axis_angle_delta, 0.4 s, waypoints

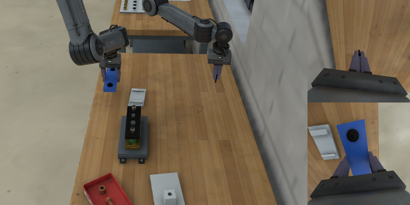R -23 -2 82, 0 0 -100, -73 -68 0, 56. L 359 281 142, 0 0 -100, -80 -60 0, 5. Base. Camera 991 -834 963, -53 59 -62, 73 68 2

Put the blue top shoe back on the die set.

right position: 12.6 -6.2 4.9; rotation: -0.46 -0.89 0.06 0.2; gripper: 4.6
left position: 0.0 0.0 0.0; gripper: 0.0
base: 0.0 0.0 0.0
